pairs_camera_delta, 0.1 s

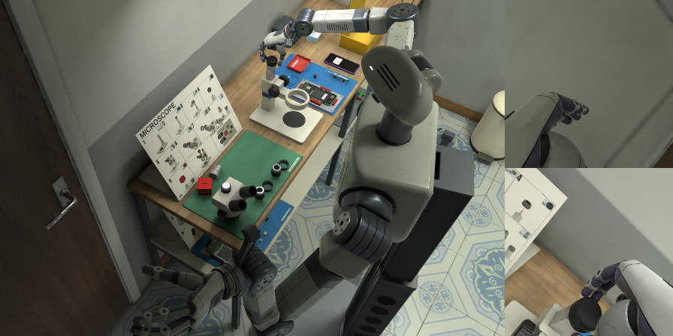R 74 -405 1795, -3 61 79, -90 -36 24, 47, tips 15 16 124, 23 77 126, 6 78 126, -10 41 66, -22 38 59. L -177 211 790, -98 -13 -17, -7 -53 84, 96, tips 15 12 123, 21 -106 124, 4 -106 125, -13 -107 122, -28 -104 102. Base. Camera 2241, 4 -61 -79

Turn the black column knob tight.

R: position x=+0 y=+0 z=+2 rotation rx=+0.7 ry=-10.7 rz=-13.9 grip=+1 thumb thumb_x=+0 thumb_y=+0 thumb_z=+0 index index_x=+0 index_y=+0 index_z=+0 middle middle_x=+0 middle_y=+0 middle_z=+0 ring ring_x=+0 ring_y=+0 ring_z=+0 little little_x=+0 little_y=+0 little_z=+0 | L: position x=+0 y=+0 z=+0 | base forward=+0 left=+0 turn_left=+0.0
